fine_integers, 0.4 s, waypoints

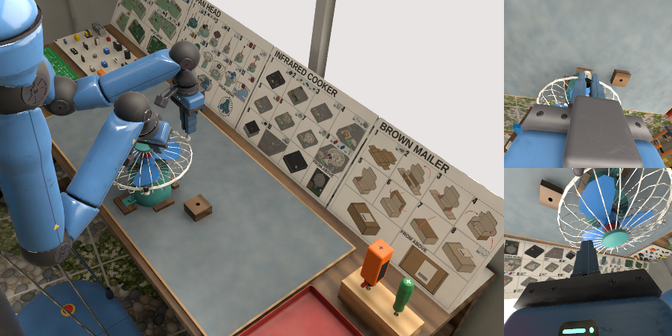R 391 -68 234, 37 29 -88, -61 79 1, 0. L 521 -2 190, 0 0 -100, -1 -100 0, 12. Base. Camera -65 -974 1131, 46 55 -70, 78 -62 3
39054,-6834,23428,-8544,25302,2275,0,52143,-165,19028,-31401,120,62,1178,0,0,0

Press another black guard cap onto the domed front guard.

38447,-879,22946,-12949,22904,3704,37,52209,-135,19066,-31404,130,65,0,5,5,1
